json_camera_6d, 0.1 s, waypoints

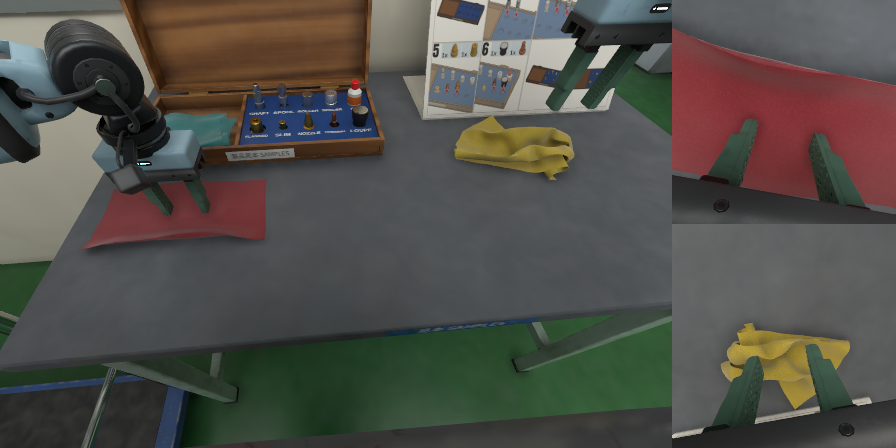R 323 -170 381, 1 60 80, -100 6 -3, 40. L -240 -30 449, 0 60 80, -100 6 -5, 48. Base. Head -4 53. Camera 354, 0 -60 -80
{"right": {"position": [0.323, -0.170, 0.381], "rotation": [0.064, 0.796, -0.602, -0.998, 0.057, -0.031], "gripper": 0.040}, "left": {"position": [-0.240, -0.030, 0.449], "rotation": [0.080, 0.796, -0.599, -0.997, 0.064, -0.049], "gripper": 0.048}, "base": [0.000, 0.000, 0.000], "head": [-0.069, 0.926]}

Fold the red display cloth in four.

{"right": {"position": [0.322, -0.170, 0.381], "rotation": [0.064, 0.795, -0.603, -0.998, 0.057, -0.031], "gripper": 0.040}, "left": {"position": [-0.240, -0.029, 0.450], "rotation": [0.077, 0.793, -0.605, -0.997, 0.065, -0.041], "gripper": 0.043}, "base": [0.000, 0.000, 0.000], "head": [-0.069, 0.926]}
